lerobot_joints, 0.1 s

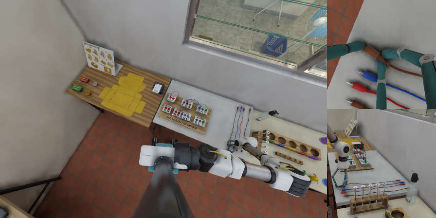R joints 63 104 -121 107 76 -35 29, 142 -653 13, -4 1 -100, 94 -35 -4, 23, tips 0 -40 200, 6 4 199, -6 3 200. Torso joints 510. Base. Camera 27 -9 1207, 36 3 -93, 8 -100 -1
{"j1.pos": 62.5, "j2.pos": 103.5, "j3.pos": -121.5, "j4.pos": 106.6, "j5.pos": 76.3, "j6.pos": -34.8, "j7.pos": 28.6, "grip.pos": 13, "thumb_x.pos": 0.0, "thumb_y.pos": -39.9, "thumb_z.pos": 199.5, "index_x.pos": 6.4, "index_y.pos": 3.6, "index_z.pos": 199.4, "middle_x.pos": -5.6, "middle_y.pos": 3.1, "middle_z.pos": 199.7, "t1.pos": 510.1, "forward.pos": 0.0, "left.pos": 0.0, "turn_left.pos": 0.0}

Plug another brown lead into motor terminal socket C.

{"j1.pos": 62.8, "j2.pos": 101.5, "j3.pos": -119.5, "j4.pos": 104.2, "j5.pos": 81.8, "j6.pos": -40.0, "j7.pos": 24.9, "grip.pos": 13, "thumb_x.pos": 0.0, "thumb_y.pos": -40.9, "thumb_z.pos": 199.5, "index_x.pos": 5.8, "index_y.pos": 3.3, "index_z.pos": 199.2, "middle_x.pos": -4.5, "middle_y.pos": 2.7, "middle_z.pos": 199.3, "t1.pos": 510.1, "forward.pos": 0.0, "left.pos": 0.0, "turn_left.pos": 0.0}
